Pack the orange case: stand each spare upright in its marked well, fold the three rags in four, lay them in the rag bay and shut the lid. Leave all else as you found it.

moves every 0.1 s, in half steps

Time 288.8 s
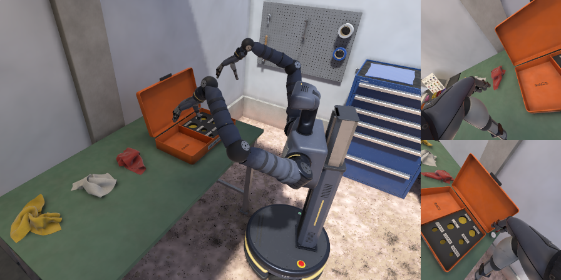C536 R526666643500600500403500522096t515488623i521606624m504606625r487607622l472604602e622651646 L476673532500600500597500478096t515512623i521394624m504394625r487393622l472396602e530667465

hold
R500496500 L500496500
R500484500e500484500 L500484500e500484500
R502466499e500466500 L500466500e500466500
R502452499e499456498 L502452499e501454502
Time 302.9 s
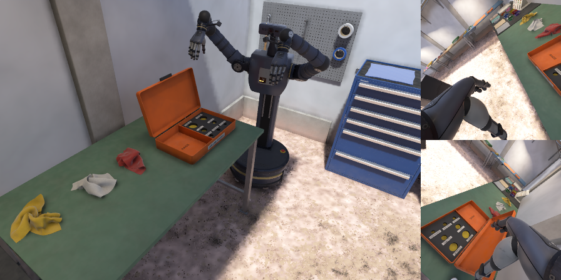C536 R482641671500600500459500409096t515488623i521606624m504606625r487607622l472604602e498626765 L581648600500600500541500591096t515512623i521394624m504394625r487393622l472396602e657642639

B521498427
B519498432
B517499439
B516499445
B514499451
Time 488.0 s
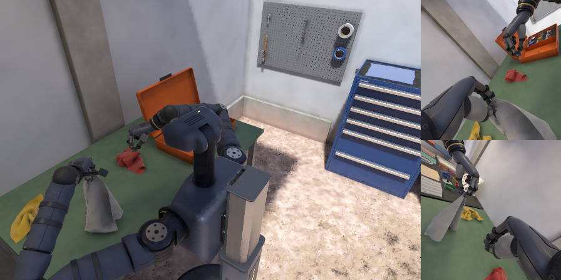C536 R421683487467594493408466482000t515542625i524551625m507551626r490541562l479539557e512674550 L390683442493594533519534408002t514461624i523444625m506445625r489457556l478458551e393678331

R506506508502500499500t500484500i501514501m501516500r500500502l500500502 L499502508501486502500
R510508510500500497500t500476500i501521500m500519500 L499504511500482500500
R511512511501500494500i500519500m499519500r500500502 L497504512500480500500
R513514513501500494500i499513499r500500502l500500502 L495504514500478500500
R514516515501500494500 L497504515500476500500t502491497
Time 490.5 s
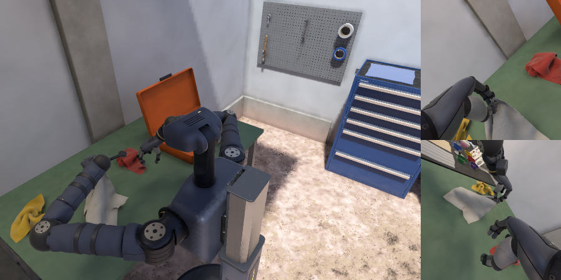C536 R431714501492600498402492481044t515518624i524577625m506576626r490541566l478539560e523684552 L373717486481596521564528429002t514461624i523444625m506445625r489457556l478458551e380683379

R494532499501500494500 L481542547499498498500
R493530500502500496500 L481540547
R494526502502500496500 L481542550497498500500
R496524501502500496500 L481542550
R496522501500500497500 L481538550500498500500e511514547
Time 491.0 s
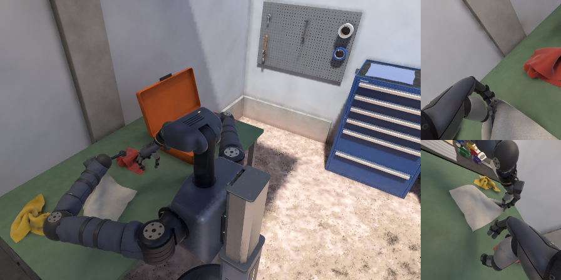C536 R429721501497600500402497481044t515518624i524577625m506576626r490541566l478539560e520687552 L368728499482597519566526429002t514461624i523444625m506445625r489457556l478458551e382689392

R496520501500500497500 L482534549
R497518500500500497500 L484532548
R499514498500500497500 L485530542
R497510500 L486522534
R498508501502500499500 L490514523
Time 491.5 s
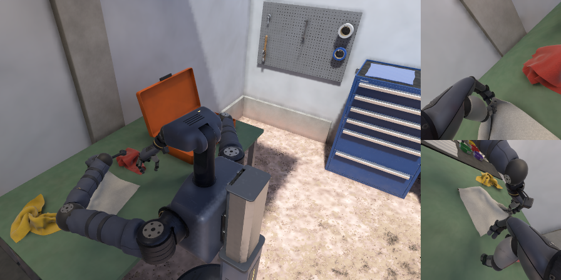C536 R429726502499600500402499481044t515518624i524577625m506576626r490541566l478539560e519688551 L364737511482597519566526429002t514461624i523444625m506445625r489457556l478458551e385693403

R500504500 L492508516
R500502500
L500502503
hold
hold
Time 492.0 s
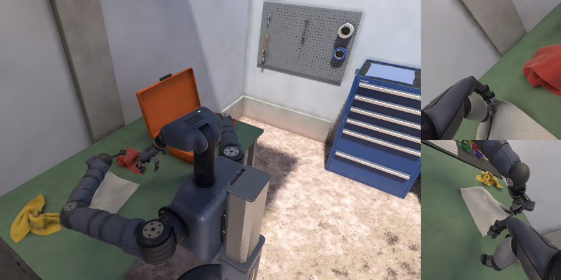C536 R428727502500600500402500481044t515518624i524577625m506576626r490541566l478539560e519688551 L363738513482597519566526430002t514461624i523444625m506445625r489457556l478458551e386694405

R492504496500498500500t500504500i500496500m500497500
R482510496500496500500t500505499i500498500m500498499l501500499
R468518494500492500500t500509499i500497500m500496499r500500498l501500498
R457524493500488500500t500501500i500499500m500499500r500499500l501500500
R445532491500486500500t500503500i500497500m500497500r499500500l500500499
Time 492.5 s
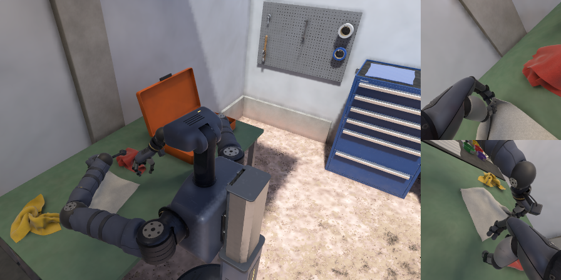C536 R422730501500600500403500475033t515524624i524573625m506572625r490540565l479539559e513690551 L363738513482597519566526430002t514461624i523444625m506445625r489457556l478458551e386694405

R440536491500486500500t500497500i500499500m500500501r500500501l500500501
R441536489500486500500t500497500r500500501e447514487
R448532492500486500500m500501500e456508489
R461528495498490501500
R469526496498492501500
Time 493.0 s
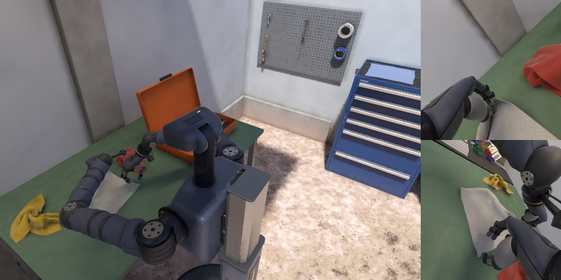C536 R408739498500600500407500463036t515521624i524572625m506572625r490540566l479539560e500694547 L363738513482597519566526430002t514461624i523444625m506445625r489457556l478458551e386694405

R480526497
R489524499501498502500
R494524499
R496522498
R499520498
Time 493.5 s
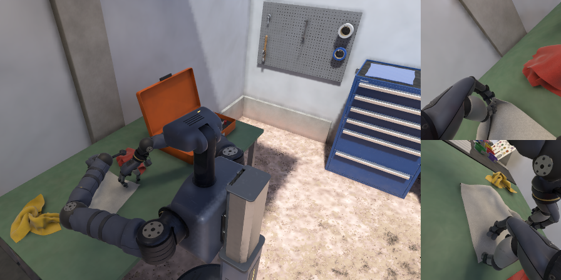C536 R405746498500600500408500461036t515521624i524572625m506572625r490540566l479539560e497697546 L363738513482597519566526430002t514461624i523444625m506445625r489457556l478458551e386694405

R500516500
hold
R500502500
R500500500500498500500
hold
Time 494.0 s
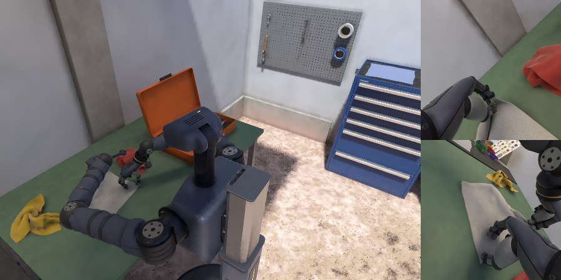C536 R405748498500600500408500461036t515521624i524572625m506572625r490540566l479539560e497699546 L363738513482597519566526430002t514461624i523444625m506445625r489457556l478458551e386694405

hold
R500502500
R500504500
R500504500
R502504499
hold
Rt500500501
R500504500
Rm501500500
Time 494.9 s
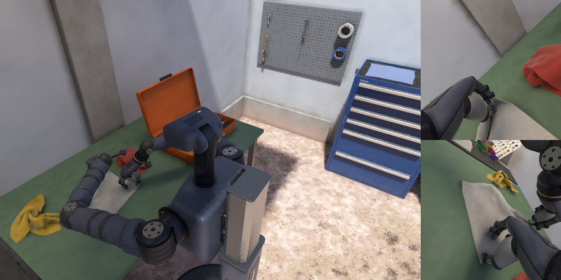C536 R405748498500600500408500460036t515521625i524572625m506572625r490540566l479539560e497699546 L363738513482597519566526430002t514461624i523444625m506445625r489457556l478458551e386694405

Rt500505500i500496500m500496500
Rt500506500m500495500
Rt500506500i500495500m500495500
Rt500506500i500495500m500495500
Rt500505500i500495500m500496500
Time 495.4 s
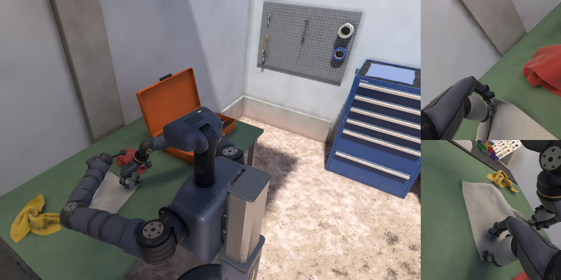C536 R405748498500600500408500460023t515527625i524565625m506565625r490540566l479539560e497699546 L363738513482597519566526430002t514461624i523444625m506445625r489457556l478458551e386694405

Rt501505499i500499500m500498500
Rt501510498i500497499m500496499r500500498l500500498
Rt501511497i500496499m500495498r500500497
Rr500500497l501500497
Rr500500497
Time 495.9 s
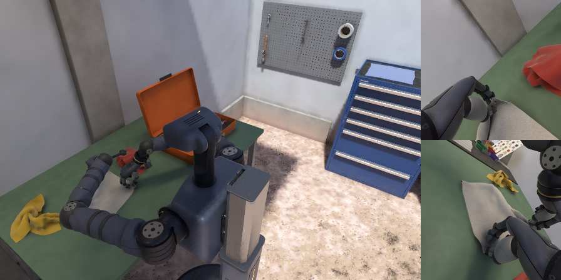C536 R404749498500600500408500460006t516539622i524561624m506559623r490540563l479539557e497699546 L363738513482597519566526430002t514461624i523444625m506445625r489457556l478458551e386694405

Rt500499500m500500501r500500497l501501497
Rt500497501i500501500m500501501r500500497
Rt499496502r500501498l500501498
Ri500501501
Rt500497501m500501501r499501501l500500501
Rt500499500i500499500r499500502l500499502
Rt500504499i500497499m500497499r500500501l500500501 L500500500
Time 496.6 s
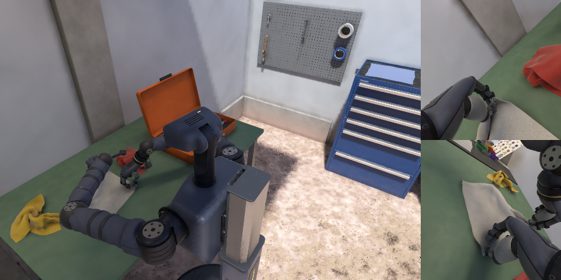C536 R405748498500600500408500460009t515536623i523560625m506560625r490541561l479540555e497699546 L363738513482597519566526430002t514461624i523444625m506445625r489457556l478458551e386694405

Rt500507498i500496499m500496498r500501498l500501498
Rm500497499
Rm500498500r500501497l500501498
Rr500501497l500501498
hold
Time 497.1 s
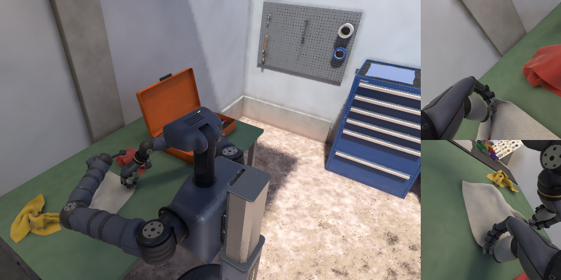C536 R405749498500600500408500460000t515542621i523557624m506556624r490542557l478542552e497699546 L363738513482597519566526430002t514461624i523444625m506445625r489457556l478458551e386694405

Rt500501500i500499500m500499500r500501498l500500498
hold
Rt500501500
Rt500502500i499499500m500499500
hold
R500496500i500498500m500498500 L500498500500500497500
R500490500 L500496500498500494500
R500484500t501503499 L497492500498498491500
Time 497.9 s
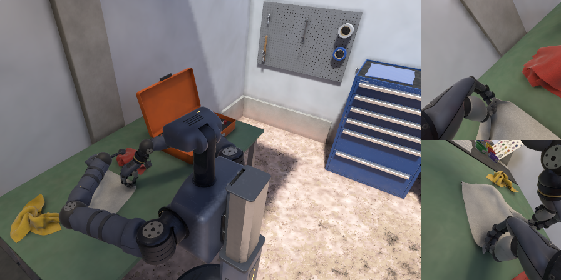C536 R405747498500600500408500460000t515543622i523555624m506554624r490543556l478542551e497699546 L363737513485597518567524430002t514461624i523444625m506445625r489457556l478458551e386694405

R502482499i500498499m500498499 L500486500499498486500
R502478496500500503500 L500484500499498483500
R504472495498502504500 L500484500498498481500
R505468494496502508500 L500488500498500484500
R508466494496500508500 L499488498497500487500
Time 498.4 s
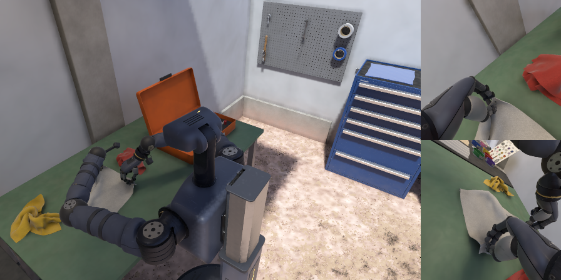C536 R405741497496600498408495461000t516544622i524555624m506553623r490543556l478542551e499697547 L363734513499599517570513430002t514461624i523444625m506445625r489457556l478458551e386692407

R508470494496500508500 L499492498497498490500
R505478496498500507500i499498500 L499494498500498493500
R502488496
hold
L500500500
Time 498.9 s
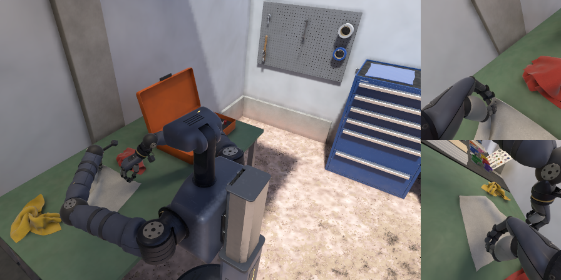C536 R406736496492600497408491461000t516544622i523555624m506553623r490543556l478542551e501696548 L363733513503599516572509431002t514461624i523445625m506445625r489457556l478458551e387691407

Rt499493503i501502501m500503502r500499502l501499502
Rt499497503i501498501m500498502r500497510l501497509
Rt499499502r500498510
R500500500t500500501i500499500m500501500
R498502501500498500500t500488500i500511500m500513500
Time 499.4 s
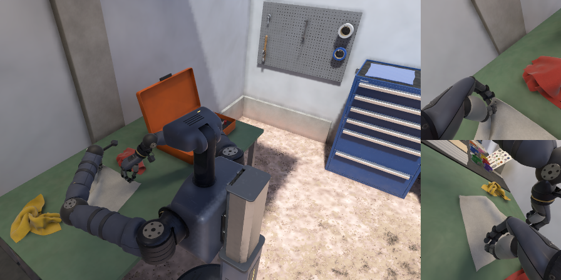C536 R406736496492600497408492461000t515540625i524554625m506554625r490540566l479539560e501696548 L363733513503599516572509431002t514461624i523445625m506445625r489457556l478458551e387691407

R497504502500494497500t500479500i501520501m500521500
R497508502502490496500t500474499i500524500m500525500
R494512502504488495500t500476500i499523500m500523500
R492514503504486495500m500514500
R492514503504484495500
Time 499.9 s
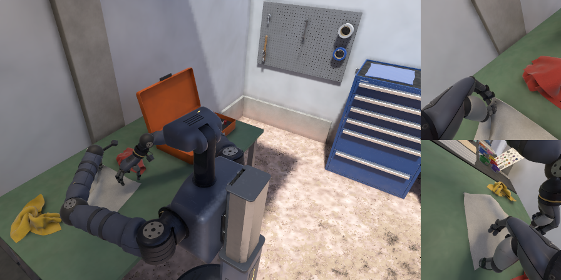C536 R405739497496600499413496451064t515507625i523586626m506587625r490540566l479539560e498696547 L363733513503599516572509431002t514461624i523445625m506445625r489457556l478458551e387691407

R494512505504486495500e484494495 L500500500499500498500
R495510504502488496500
R497508502500492497500
R498508501500496497500
R498508501502498499500
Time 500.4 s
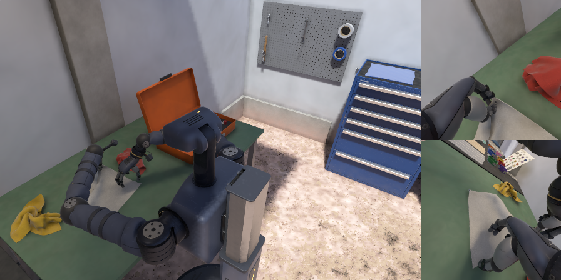C536 R404742498500600500417500444066t515506625i523587626m506587625r490540566l479539560e495696546 L363733513504599516572508431002t514461624i523445625m506445625r489457556l478458551e387691407

R500508500
R500508500
R500508500
R500510500
R502510499
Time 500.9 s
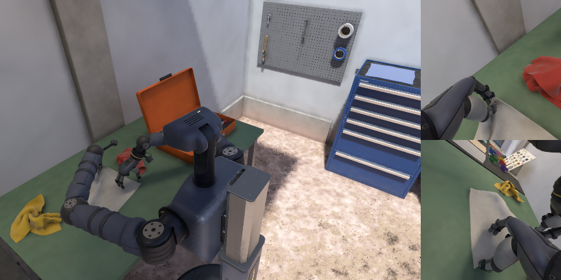C536 R404744498500600500417500444066t515506625i523587626m506587625r490540566l479539560e495697545 L363733513504599516572508431002t514461624i523445625m506445625r489457556l478458551e387691407

R502508499
R500508500
R500508500
R500508500
R500508500
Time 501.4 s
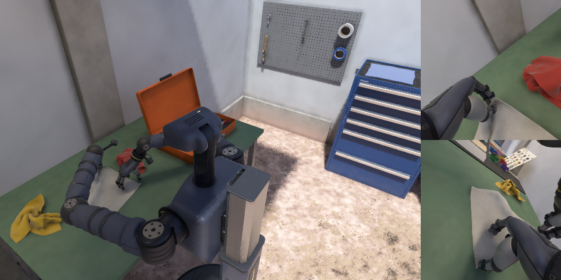C536 R404747498500600500417500444066t515506625i523587626m506587625r490540566l479539560e495698545 L363733513504599516572508431002t514461624i523445625m506445625r489457556l478458551e387691407

R500508500
hold
hold
hold
R500504500
R500506500
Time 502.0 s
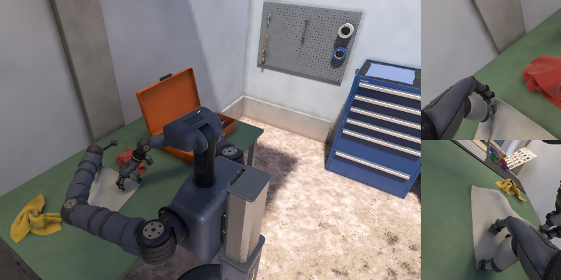C536 R404748498500600500417500444066t515506625i523587626m506587625r490540566l479539560e495699545 L363733513504599516572508431002t514461624i523445625m506445625r489457556l478458551e387691407

R500508500
R500506500t500498500i500501500m500499500
Rt500503500i500499500m500497500r500500499l500501499
Rt500508500i500497500m500495500r500500497l501500497
Rt501509500l501500497
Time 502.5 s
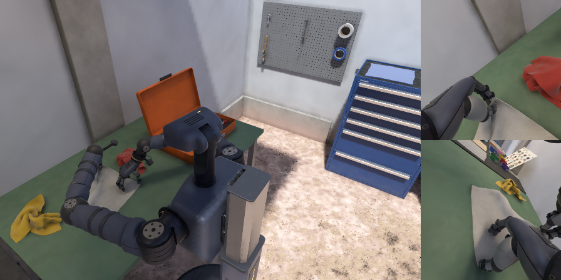C536 R404748497500600500417500444061t515508625i523585626m506584625r490540564l479539558e495699545 L363733513504599516572508431002t514461624i523445625m506445625r489457556l478458551e387691407

Rt501509500i500496500m500495500r500500497l501501497
Rt500505499r500500497l501500497
Ri500497499m500497499r500500497l500500498
Ri500497500m500497500l500501498
Ri500497500m500497500r499501499l500501500
R500506500t500506500i500495500m500495500l500501500
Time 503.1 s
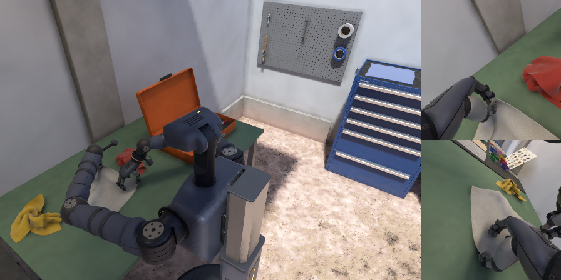C536 R404748497499600500417500444050t515514624i523580626m506578625r490541560l479540554e495699545 L363733513504599516572508431002t514461624i523445625m506445625r489457556l478458551e387691407

R499506498t501509499i500494499m500494499r500501498l500501499
R498506497t501509499i500494499m500494499l500501498
R496506498t501508499i500495499m500495499r500501498
R496504498t500506500i500495500m500496500r500501498l500501498
R496504498t500505500i500495500m500496500
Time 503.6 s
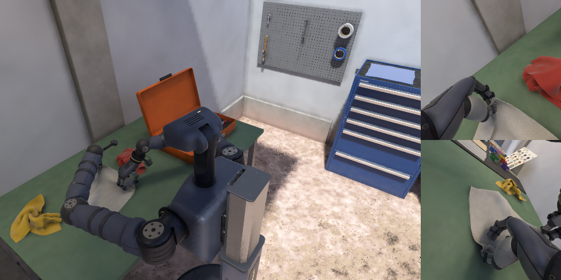C536 R403748497500600500417500444031t516525623i523572625m506569624r490542557l478542552e494700545 L363733513504599516572508431002t514461624i523445625m506445625r489457556l478458551e387691407

R495504496t500505500i500496500m500497500r500501498
Rt500505500i500496500m500496500
R498504497i500496500
R496504495t500501500
R495504496m500498500r500500501l501499501
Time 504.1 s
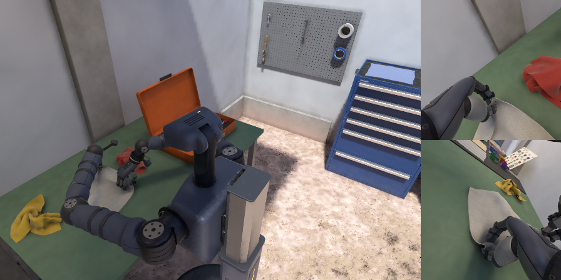C536 R401748496500600500417500444021t515530623i523566624m506565624r490543556l478542551e493700544 L363733513504599516572508431002t514461624i523445625m506445625r489457556l478458551e387691407

R496504498t500498501r500499503l501499502
R496504498m500500501r500499504l501499503
R495504496t500498501i500501501l500499503
Ri500500501r500499503l500499503
Rm500499500r500499503
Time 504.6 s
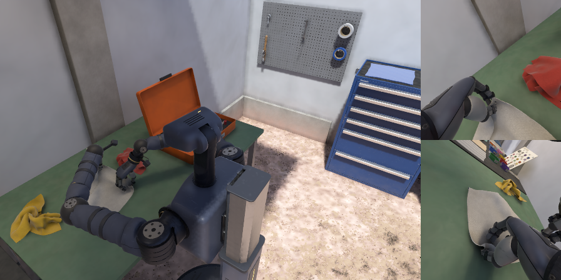C536 R401748495500600500417500444024t515527624i523566625m506564625r490541561l479540555e492700544 L363733513504599516572508431002t514461624i523445625m506445625r489457556l478458551e387691408

Rt500501500l500499502
Rr500500502
R500506500l500500502
Rt500505499i500497499m500497499l501500501
R499506498t500509498i500495499m500496499r500500498l501501498
Rt500509498m500496499r500500497
R498504497i500497499m500497499
